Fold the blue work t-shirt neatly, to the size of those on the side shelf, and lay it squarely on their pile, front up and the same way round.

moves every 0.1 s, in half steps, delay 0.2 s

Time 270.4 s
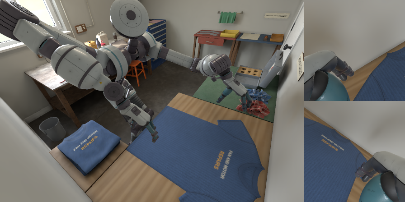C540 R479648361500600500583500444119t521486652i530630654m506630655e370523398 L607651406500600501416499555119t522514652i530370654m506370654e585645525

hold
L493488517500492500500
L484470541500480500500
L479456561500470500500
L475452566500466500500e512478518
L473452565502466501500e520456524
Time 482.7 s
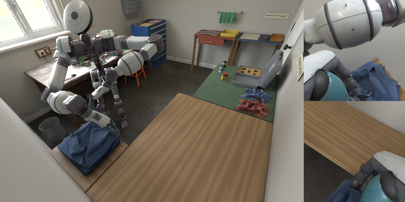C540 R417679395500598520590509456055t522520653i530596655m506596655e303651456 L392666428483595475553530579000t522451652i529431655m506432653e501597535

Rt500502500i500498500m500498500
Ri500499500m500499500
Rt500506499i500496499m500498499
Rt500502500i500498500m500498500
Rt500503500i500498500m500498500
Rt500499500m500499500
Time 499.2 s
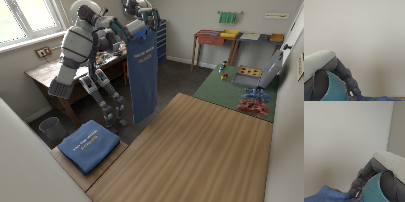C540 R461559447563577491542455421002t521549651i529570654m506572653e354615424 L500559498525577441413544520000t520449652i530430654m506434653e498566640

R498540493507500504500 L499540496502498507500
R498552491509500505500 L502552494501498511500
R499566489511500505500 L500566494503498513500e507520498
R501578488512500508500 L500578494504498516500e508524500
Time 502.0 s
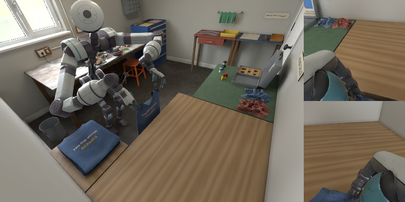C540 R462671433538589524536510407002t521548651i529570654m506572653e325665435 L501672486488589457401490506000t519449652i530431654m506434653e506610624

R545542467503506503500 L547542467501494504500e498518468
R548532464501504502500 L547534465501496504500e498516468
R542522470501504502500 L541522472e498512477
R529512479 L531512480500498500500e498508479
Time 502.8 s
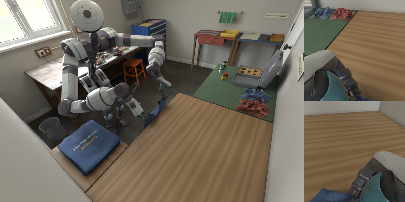C540 R475685423535590526530515406002t521548651i529570654m506572653e336668438 L513685476486590458401485501000t519449652i530431654m506434653e505617614

hold
hold
hold
hold
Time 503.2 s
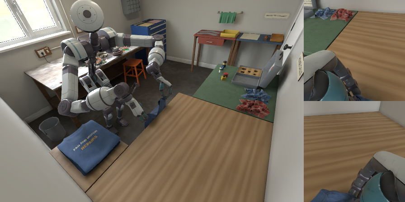C540 R475684423536590525530515406002t521548651i529570654m506572653e336669438 L513684476486590458401485501000t519449652i530431654m506434653e505617614

hold
hold
hold
hold
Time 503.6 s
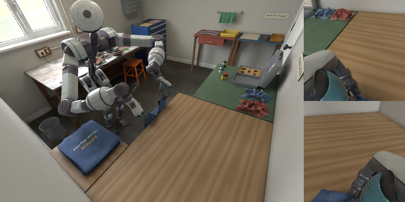C540 R475684423536590525530515406002t521548651i529570654m506572653e336669438 L513684476486590458401485501000t519449652i530431654m506434653e505617614

hold
hold
hold
hold
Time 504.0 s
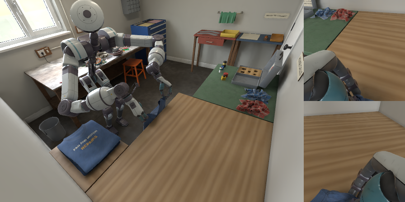C540 R475684423536590525530515406002t521548651i529570654m506572653e336669438 L513684476486590458401485501000t519449652i530431654m506434653e505617614

hold
L500500500
hold
hold
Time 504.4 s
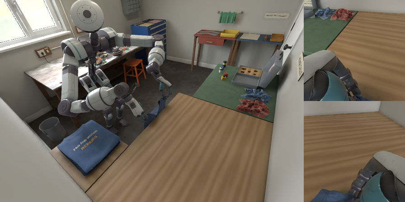C540 R475684423536590525530515406002t521548651i529570654m506572653e336669438 L513684476486590458401485501000t519449652i530431654m506434653e505617614

hold
hold
hold
hold
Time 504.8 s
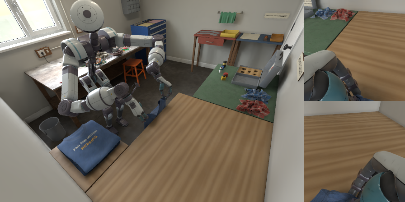C540 R475684423536590525530515406002t521548651i529570654m506572653e336669438 L513684476486590458401485501000t519449652i530431654m506434653e505617614

hold
hold
hold
hold
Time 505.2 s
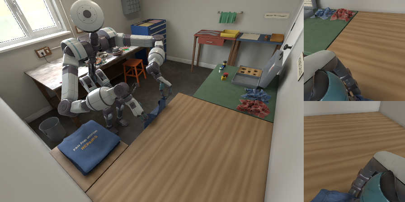C540 R475684423536590525530515406002t521548651i529570654m506572653e336669438 L513684476486590458401485501000t519449652i530431654m506434653e505617614

hold
hold
hold
hold
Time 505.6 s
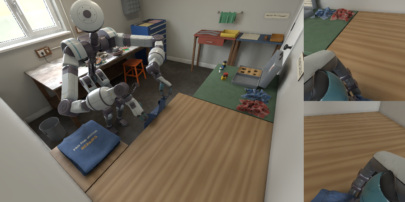C540 R475684423536590525530515406002t521548651i529570654m506572653e336669438 L513684476486590458401485501000t519449652i530431654m506434653e505617614

hold
hold
hold
B501500500
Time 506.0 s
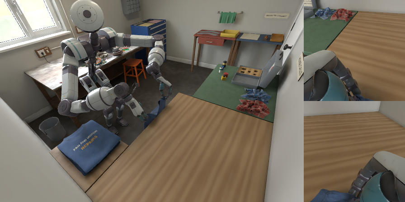C540 R475684423536590525530515406002t521548651i529570654m506572653e336669438 L513684476486590458401485501000t519449652i530431654m506434653e505617614

B505500500
R500500500 B513500500
B522500499
B531501499
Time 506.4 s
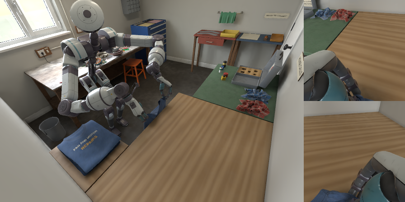C540 R475684423536590525530514406002t521548651i529570654m506572653e337669437 L514684476487590458401486501000t519449652i530431654m506434653e506617613

B538501500
B545501500
B552501500
B558501499
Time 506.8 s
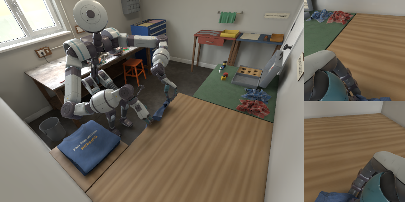C540 R486684415536590525530514406002t521548651i529570654m506572653e346669431 L525684468486590458401486501000t519449652i530431654m506434653e515617606

B563501500
B567501500
B571501500
B573501499
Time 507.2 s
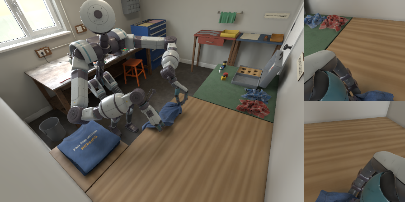C540 R505684400536590525530514406002t521548651i529570654m506572653e364669417 L544684453486590458401486501000t519450652i530431654m506434653e534617592

B574501499
B574501499
B574501499
B573501500
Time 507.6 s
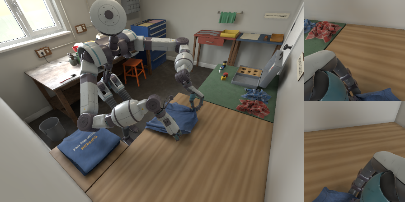C540 R530684382536590525530515406003t521548651i529570654m506572653e388669399 L569684434486590458401485501000t519450652i530431654m506434653e558617574

B570501500
B566501500
B561501499
B556501499
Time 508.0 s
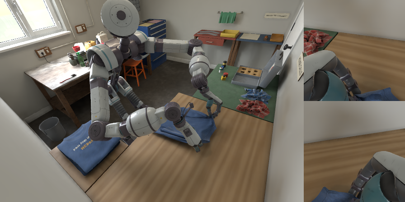C540 R554685364536590525530515406002t521548651i529570654m506572653e412669381 L592685416486590458401485501000t519450652i530431654m506434653e582617556

B550501499
B543501500
B535501500
B528500500
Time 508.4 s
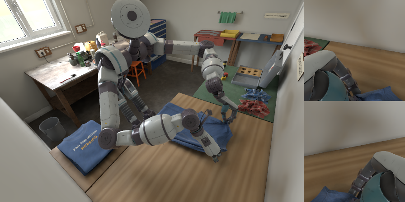C540 R571685350536590525530515406002t521548651i529570654m506572653e431668367 L610685402486590458401485502000t519450652i530431654m506434653e601617542

B520500500
B511500500
hold
hold
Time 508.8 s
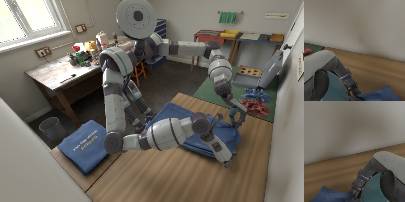C540 R580685344536590525530515406002t521548651i529570654m506572653e441668360 L619685396486590458401485502000t519450652i530431654m506434653e611617534

hold
hold
hold
hold
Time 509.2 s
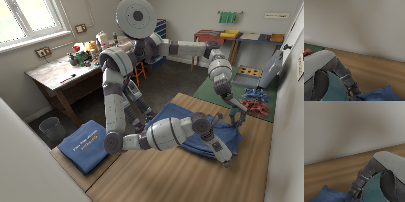C540 R579684344536590525530514406002t521548651i529570654m506572653e441669359 L618684396486590458401486502000t519450652i530431654m506434653e612617534

R507500496500502500500 L507500496500498500500
R515502490 L515500490501496498500
R526506482498504499500 L526504482501494498500
R534510474496506501500 L534510474501494496500
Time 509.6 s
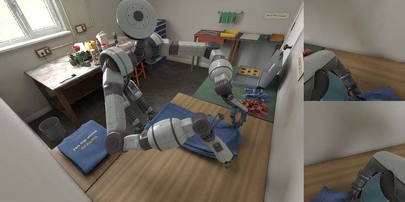C540 R581684343536590525529515405002t521548651i529570654m506572653e442669359 L620684396487590458401486501000t519450652i530431654m506434653e612617533

R542514468494508500500 L542514468502492494500e496502463
R549516466492508498500 L547518465502490492500e494502455
R549520466490508497500 L547520465500490492500e493508452
R548522468490510497500 L547522465501490490500e490512454
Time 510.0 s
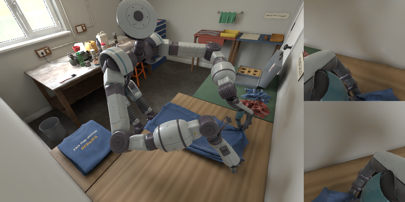C540 R588687337537591521525512404002t521548651i529570654m506572653e449669360 L627686390491590458401488496000t519450652i530431654m506434653e611618527

R547524467488510497500 L547524467501492488500e489516451
R545528471487510496500 L542528468501492488500e488516453
R538530475488508497500 L535530472501492488500e489516459
R533526480490506497500t502506499 L529524477499494489500e489516464
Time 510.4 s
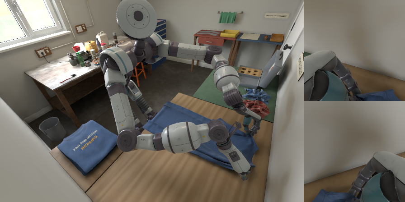C540 R598691330539591513519505402002t521548651i529570654m506572653e458668363 L637691383499591459401495490000t519450652i530431654m506434653e609620518

R523518486490504497500 L521518483498496491500e491514473
R515514492492504498500m500499500 L515516490500496494500i500507498e493510481
R505508495t501501499i500500499m500502500 Lt503498499i500503499m500496501
R503504497t501492501i500506500m500506501 Lt502507500i500495500m500490501
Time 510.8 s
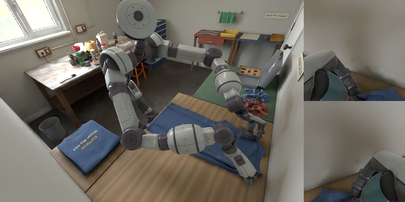C540 R604696326540591505516499401002t521549652i529570654m506572653e464669365 L643696379507591459401501486000t519450652i530431654m506434653e607623511

Rt501486501i500511500m500509501 Lt502514501i500490500m500487501
Rt500485502i500511501 L500500500t501514501i500489500m500490501
Rt500491501i500506501
Rt500497500 Lt500503500i500498500
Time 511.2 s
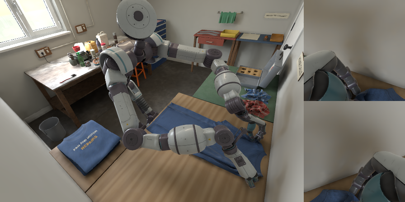C540 R605697325541591504515498401019t522539653i529578654m506580654e465670366 L644697378508591460401502485015t521459653i530424654m506423654e606624509

Rm500501500
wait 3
R498488499498498499500 L500488500501502498500t500501500i500499500m500499500
R496474501498496499500t500499500i500501500 L499476502501504498500t500502500i500498500m500497500
R492456500498494499500 L498458506499506496500
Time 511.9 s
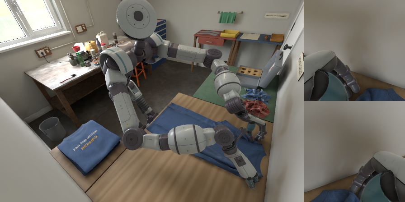C540 R605697325541591504515498401028t522534653i529582655m506582654e465670366 L644697378508591459401502485024t521464653i530420654m506420654e606624509

R489446501496492499500t500498500i500502500m500502500e485480481 L495448511501508496500t500502500i500498500e510470524
R482434505494488500500t500497500i500502500m500503500e478472475 L489434516504512495500t500504500i500497500m500497500e512456530
R473428509493484504500t500498500m500502500e473468472 L483424522506516493500t500502500m500498500e513450537
R463424513491480510500t500496500i500504500m500504500 L475426530510520494500t500505500i500495500m500495500e513450541
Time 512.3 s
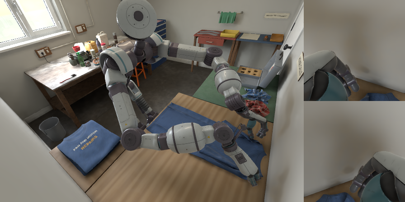C540 R604689325541591504519495402030t521533653i529583655m506583654e463667364 L643690379509591459401504489028t521466653i530418654m506417655e607620512

R455428519490476514500t500499500i500502500m500501500 L469430537516524494500t500502500i500498500m500498500e511448541
R448436523489474516500t500496500i500504500m500504500 L463436542520526495500t500505500i500496500m500496500e510448546
R443442526489472518500t500498500i500501500m500501500 L458442546520526495500t500502500i500498500m500498500e508448546
R436450530488472520500t500495500i500504500m500504500 L451450549522528496500t500505500i500495500m500495500e506452545
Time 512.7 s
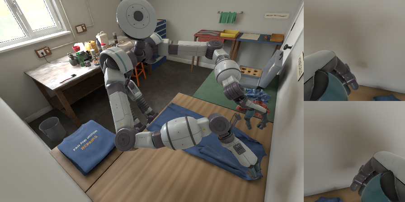C540 R596675328536593503532490406037t521530653i529587655m506587655e457661358 L639675385508593465401510503037t521470653i530413654m506413655e610610520

R433454531490472520500t500499500i500501500m500501500 L448454552522528496500t500502500i500498500m500498500e503450547
R431460532493472519500t500496500i500504500m500504500 L446460553521528500500t500505500i500496500m500496500
R429466532495472517500t500499500i500501500m500501500 L444464553518528501500t500502500i500499500m500499500
R425476531497474518500t500495501i500504500m500504500 L443474557518526503500t500505500i500496500m500496500
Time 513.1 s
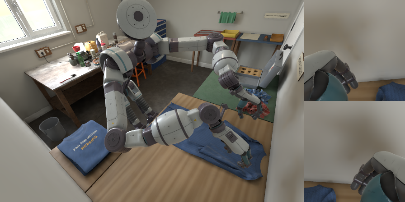C540 R583664334524597500551488415043t521526653i530590655m506590655e447653352 L629664396507597477404512523045t521474653i530409654m506409655e612600530

R425478531497474518500t500499501i500501500m500501500 L441476556518524503500t500502500i500498500m500498500e499468548
R424480533500476516500t500496500i500504500m500504500 L439480555517524505500t500504500i500496500m500496500e498468543
R424482533500476516500t501500500i500500499m500501500e444472486 L439482554515524504500t501501500i500499500m500499500e497474541
R431488531500480515500t500496500i500503500m500504500e449472490 L445488549513522504500t501503500i500497500m500497500e498484537
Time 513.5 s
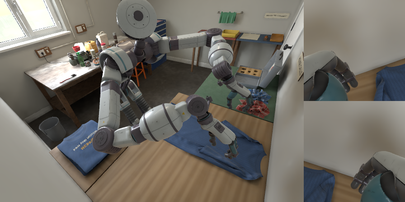C540 R568658341512599499567491426050t521522654i530593655m506593655e435647348 L617658408504599488410509542052t521478653i530406654m506406655e612594540

R445486524501482511500t500499500i500501500m500501500 L454486539512518503500t500501500i500499500m500499500e496484528
R457498519501486511500t500496500i500504500m500503500 L465498530511514505500t500502500i500498500m500498500e497490518
R470498510502490509500 L476496518507510504500
R486502506 L489500509
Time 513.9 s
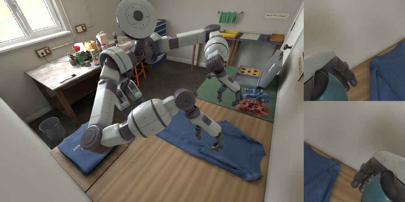C540 R554654348503600499578497437055t521520654i530595655m506596655e424642346 L606654419501600497417503556057t521481653i530403654m506403655e612589548

L497496503
R500500500 L499500502502500501500
R500500500
Rt500501500i500499500m500499500 L501502498
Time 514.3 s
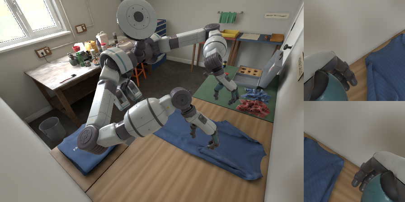C540 R549654349500600500580500441060t521518654i530598654m506598655e422642346 L603654421500600500419500559059t521482653i530402654m506402655e611589550

R507506498503500497500 L498504493500504500500
R518512497506500493500t500503500i500498500m500498500 L493506488500510500500
R528520495513500491500t500502500i500499500m500499500 L489508480500518500500
R535524495518500488500t501507499i500496500m500498499 L485510473500524500500t500499500i500501500m500501499
